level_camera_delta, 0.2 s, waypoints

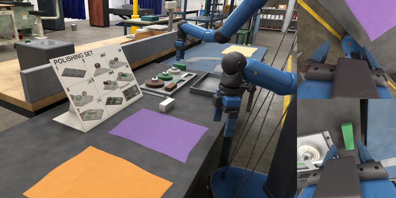R 236 405 1615, -1 100 -2, 51 2 86, 60. L 272 412 700, 0 100 0, -9 0 100, 94. Base. Camera 487, 1 41 91, 100 -2 0

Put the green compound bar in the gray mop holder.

R502518508502504500500 L500500500 B500500500
